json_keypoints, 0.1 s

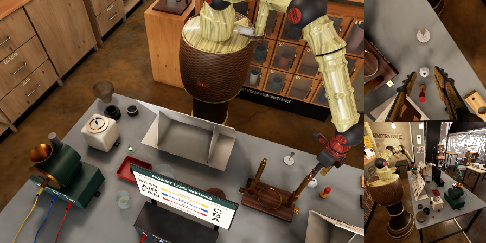R 454 590 76, -1 -1 -100, -81 58 0, 52. Camera 1122 297 1062, -57 -25 -78, -38 92 -2
{"arm": {"points": [455.4, 591.0, 196.3, 483.9, 568.7, 76.3, 425.0, 610.9, 76.3]}}

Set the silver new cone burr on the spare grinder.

{"arm": {"points": [457.5, 592.1, 192.2, 486.0, 569.7, 72.2, 427.1, 611.9, 72.3]}}
